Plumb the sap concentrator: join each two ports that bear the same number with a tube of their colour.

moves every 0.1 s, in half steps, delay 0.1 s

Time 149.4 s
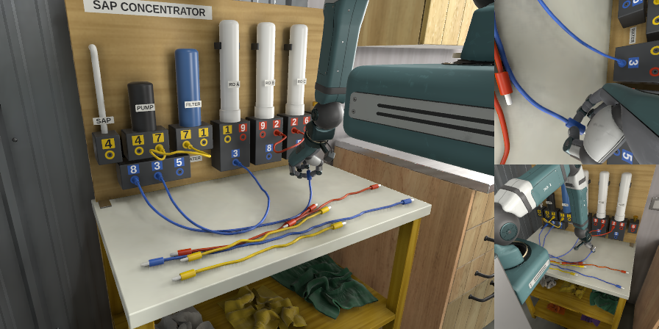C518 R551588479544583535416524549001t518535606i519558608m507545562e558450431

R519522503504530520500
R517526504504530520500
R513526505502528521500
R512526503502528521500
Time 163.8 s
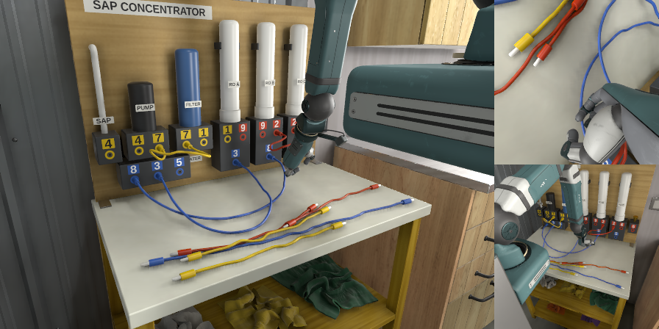C518 R545579479537559572421561491008t518530607i518564608m507544574e555443427

R560502503502534514500
R558502508502534514500
R557500513503534516500
R558502514504534516500
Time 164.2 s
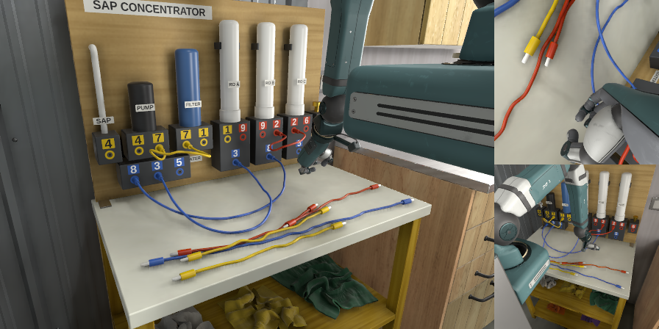C518 R558580480547563562415551513008t518530607i518564608m507544574e562443429

R558502514504534516500
R557502517505534517500
R557502517505534517500
R557502517505532517500
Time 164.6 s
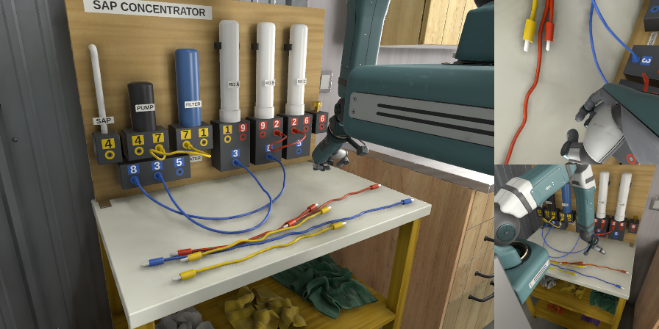C518 R572581483554568550416538539008t518530607i518564608m507544574e570445431

R557502517507532517500
R557504517507532517500
R557506517507532517500
R558506519508534518500
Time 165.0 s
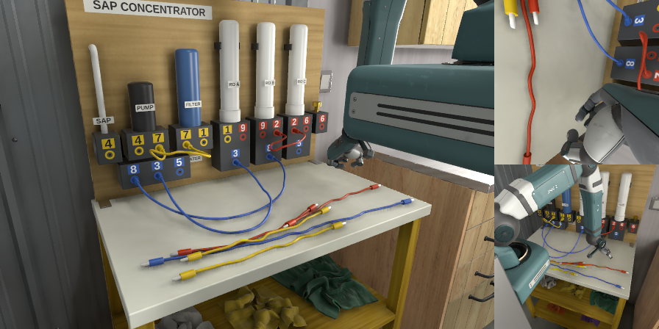C518 R584582487556573540424525560008t518530607i518564608m507544574e578447432

R559508516508534518500
R559512516508532518500
R557518517508532518500
R555522516510530518500
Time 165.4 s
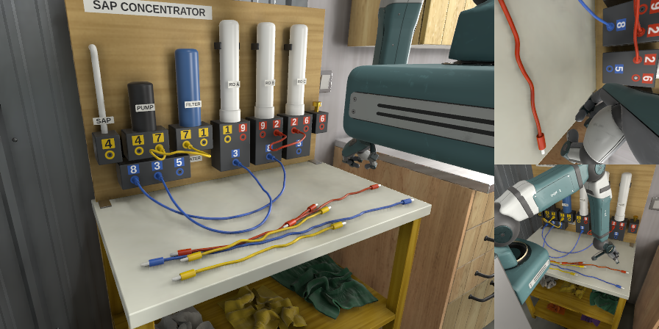C518 R595584490554578531437513577008t518530607i518564608m507544574e586452434

R547522513509526516500
R537520510507520512500
R526516506506514508500
R516512502505510507500
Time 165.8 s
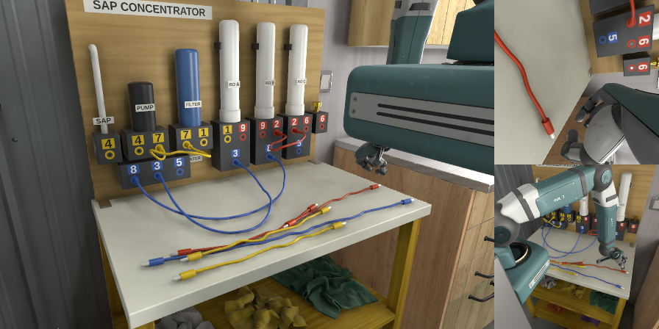C518 R604589492550583526452502588008t518530607i518564608m507544574e591457435

R508504503
hold
hold
hold
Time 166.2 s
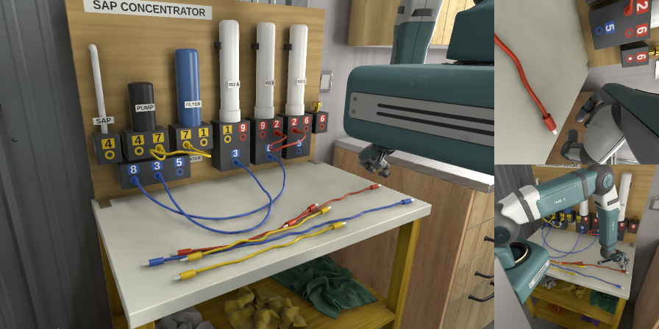C518 R605590493550583526454500589008t518530607i518564608m507544574e592458435

hold
hold
R502500499
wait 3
R497510499498500501500
R497522499
R497532499
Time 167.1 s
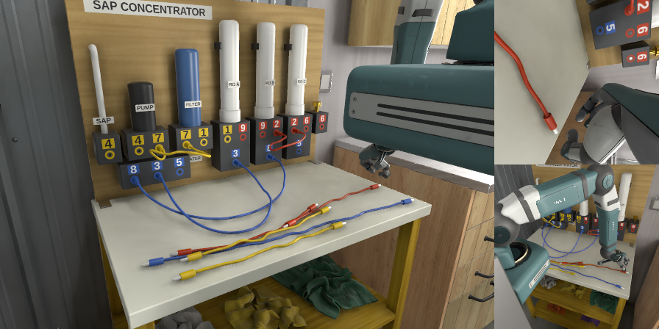C518 R605592492549583525454501589008t518530607i518564608m507544574e592460435

R496538500501500502500
R496538500
R497532499
R499522498498500501500
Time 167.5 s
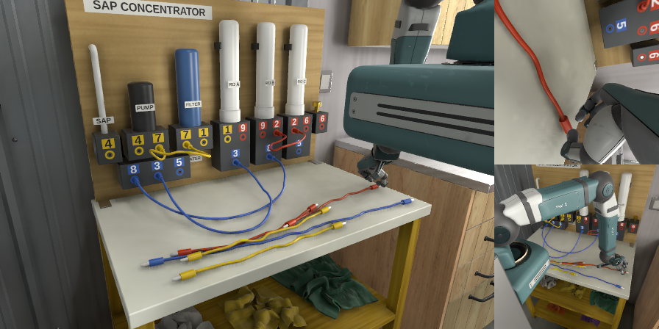C518 R604600492549583525454500589008t518530607i518564608m507544574e592467436

R499514498
hold
R498502501
hold
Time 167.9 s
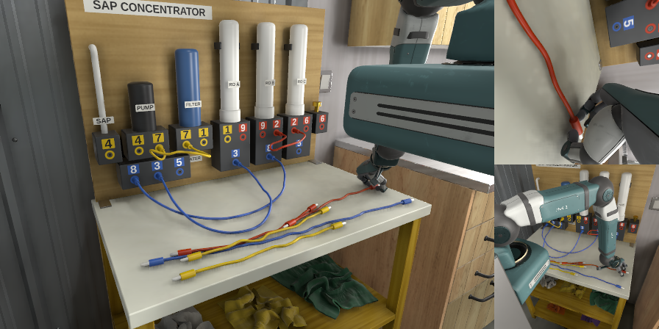C518 R604602492549584525454501589008t518531607i518564608m507544574e592469437

hold
R500500500501502502500t500504500i500495500
R500498500
Rt500504500
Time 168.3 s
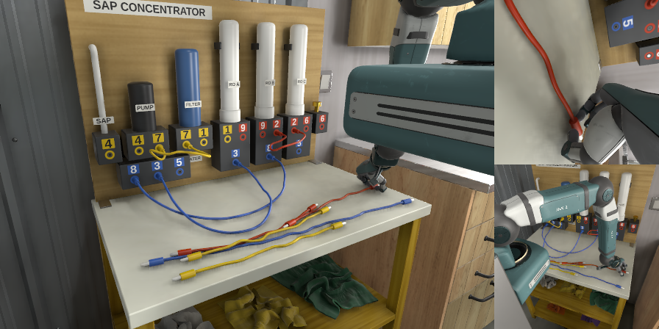C518 R604602492548584525455500589004t517533607i518560608m507544574e592469436

Ri501495500
Rt500501498i500497498
R500498500499498498500t501507495i502491495m500500497
R500486500t502514491i503487491
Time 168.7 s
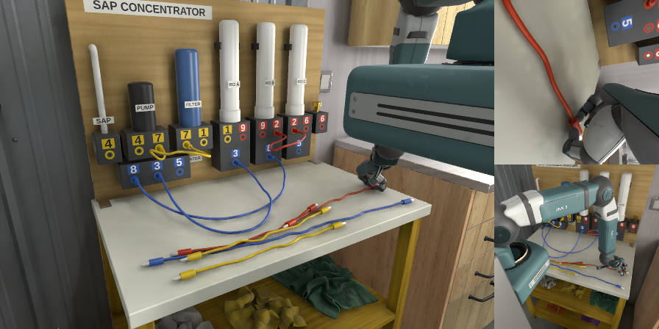C518 R604601492549584525454500589003t518534606i518558608m507544574e592469436

R498470501498496496500t502515492i503486491m500500497
R499456503495488489500t502516492i503484491m500500497
R499450503490482482500t501513494i502487493m500500497
R497444503488478481500t500508496i501491496m500500497
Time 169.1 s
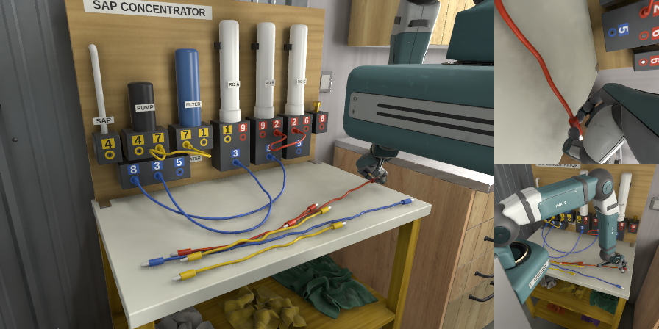C518 R604593492553581526447507585002t518534606i519558608m507544569e591460435

R495438504487474479500t500507496i501493496m500500497
R496434506488472477500t501508496i502492495m500500497
R496434506488472477500i502492496m500500497
R497436508487474479500i502492495m500500497
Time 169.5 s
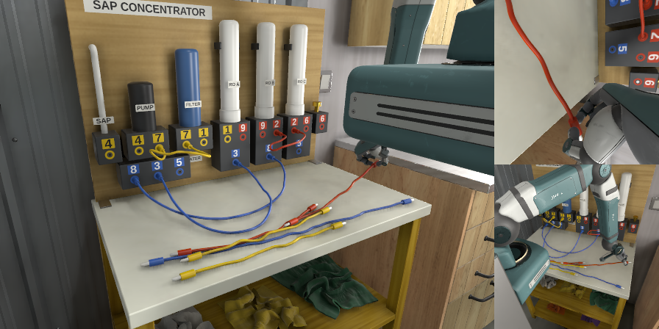C518 R603579494560574530434524571002t518534606i519558608m507544566e589447432

R496438510487474479500t500509496i501491495m500500497
R493442514487472479500m500501498
R489444520490470481500t500510496i501490495
R483448527490470481500
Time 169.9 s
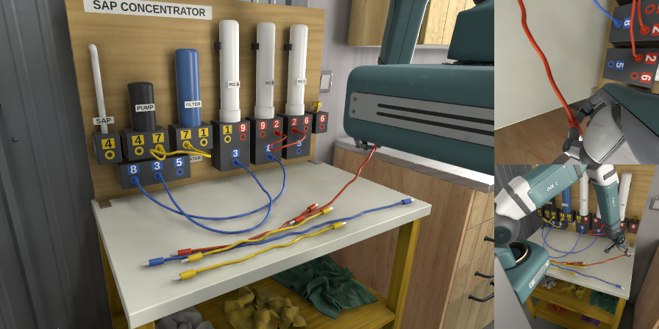C518 R602566497564567537426540553003t518534606i518558608m507545563e587437427

R480456535490470482500t501508496i502492495
R478468540490470482500
R476476545490470482500
R473484548489470485500t500509496i501491495
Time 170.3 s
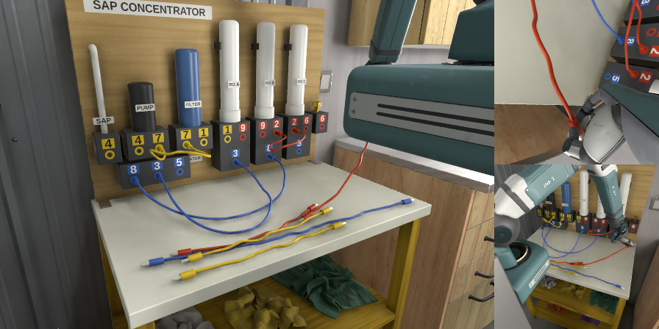C518 R597558506563562547422554532003t518534606i519558608m507545563e583434426

R471492549491470484500t500511495i501489494
R469498550491468484500t500512494i502488493
R469502550491468484500t501514492i503486491
R470502552493468483500t501516491i503485490
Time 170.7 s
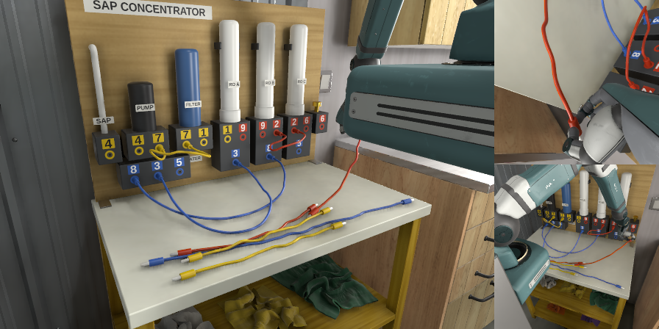C518 R590557518557558558425566507003t518534607i518558608m507545563e580439429

R469504550493466483500t502517490i504483489
R469506550491466484500t501517490
R469510550492468486500
R469516550492468486500
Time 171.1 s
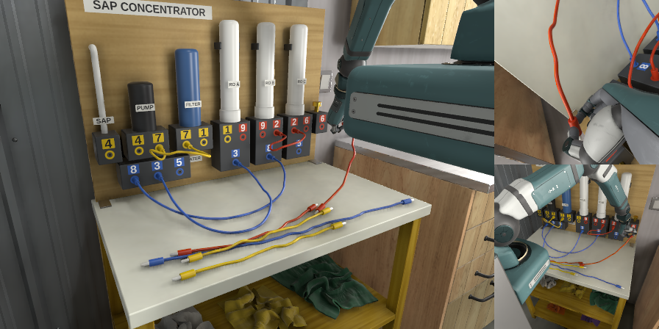C518 R584558528549556567433573488003t518534607i518558608m507545563e577448433

R472522547492468486500
R478524540495472487500
R481522532496476491500
R485514521497484493500t501513493i503486491m500500499
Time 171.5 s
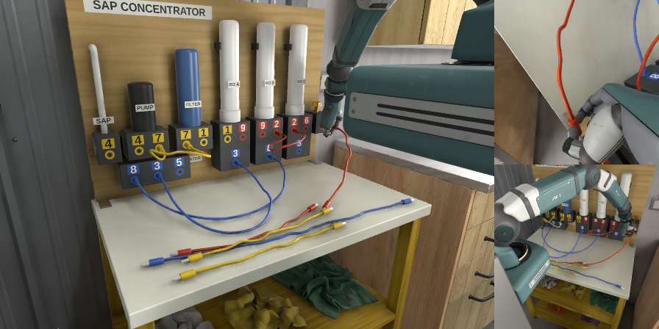C518 R578564538538555574445578470003t518534607i518558608m507545563e575461436

R490510513498490496500t500509496i502490494
R496504506499494498500t500508496i502491495
hold
hold
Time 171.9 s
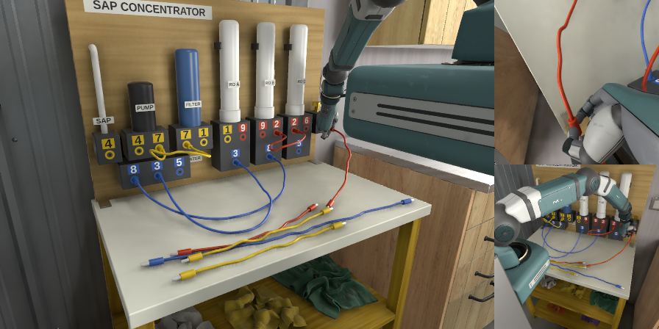C518 R577564539536555575448579467003t518534607i519558608m507545562e574465437

hold
hold
R497500503
R492498508
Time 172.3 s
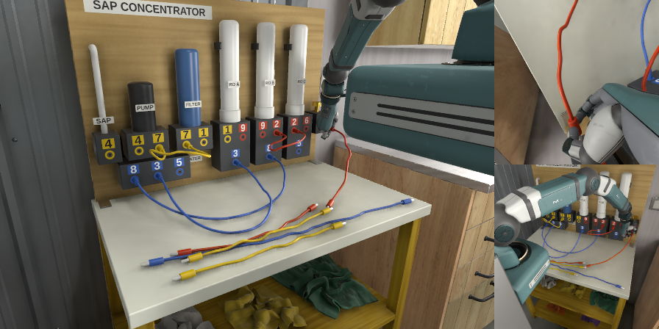C518 R577564540537555575448579467003t518534607i519558608m507545562e574465437

R491498508
R492498508500498500500
R493500509
R494500511
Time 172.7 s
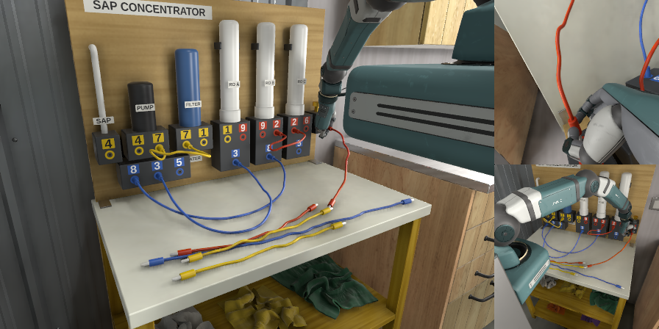C518 R575564542536555575448579467003t518534607i519558608m507545562e573468437

R493500509
R493498509500498500500
R496496510
R499494509
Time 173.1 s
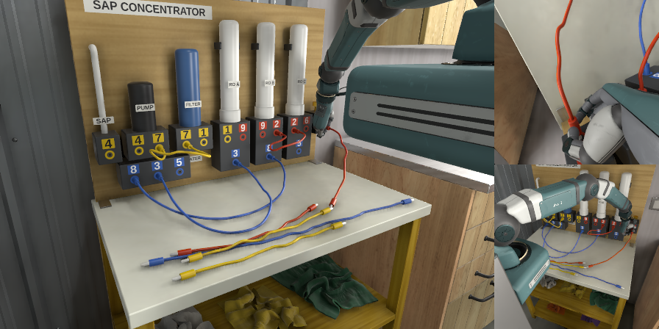C518 R574564543535556575448579466003t518534607i519558608m507545562e573471437

R498498510t500509496i502489494m500500501
R498502510t500511495i502488492
R494500507t500512494i502486491
R493498505t500514493i501485490
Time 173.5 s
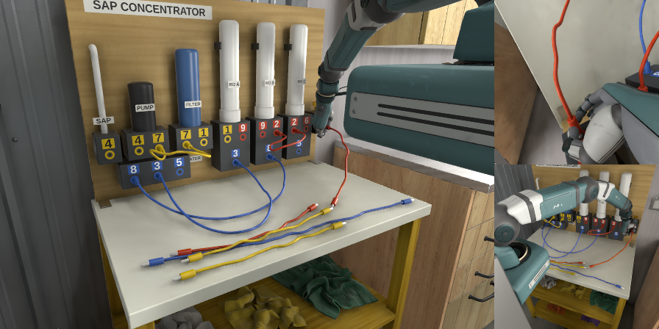C518 R573564544535556575448579466002t519534606i520558608m507545563e573472437

Rt500516491i502484489
R497496508i503483489
Rt500517491
hold
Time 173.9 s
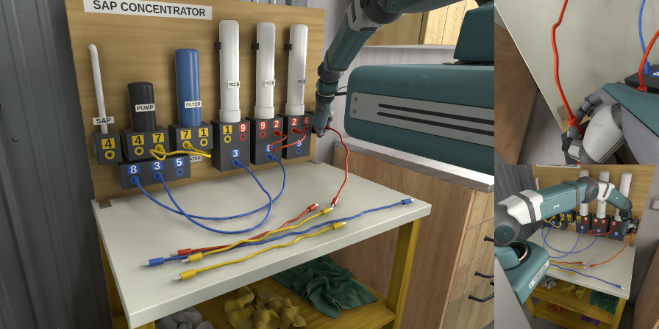C518 R573564544535556575448579466002t518534607i519558608m507545563e573473437

hold
hold
hold
hold
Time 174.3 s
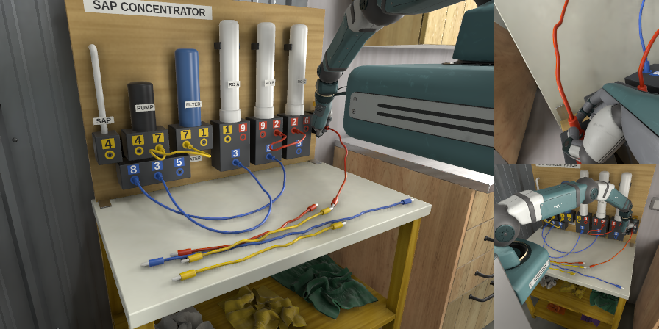C518 R573564545535556575448579466002t518534607i518558608m507545563e572473438

R501500502t500509496i502491495
R503502501t499500500i500499500
R507502491500502500500t500498500i500502500
R513500479t500495502i499504500
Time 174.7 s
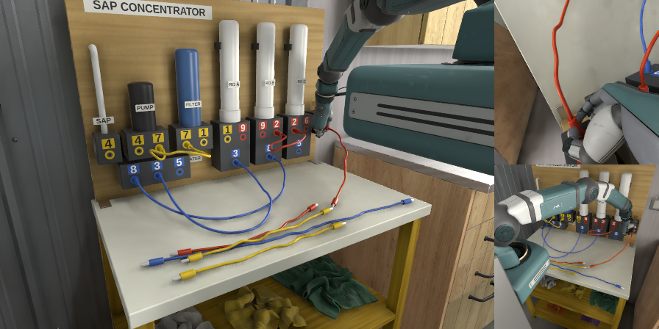C518 R573564544535555575448579467004t518533607i518559609m507545563e573472437

R517500473500502500500t501496501
R516500471500502500500t501498500
R509500481t500501499i500502500m500499505
Rm500498507
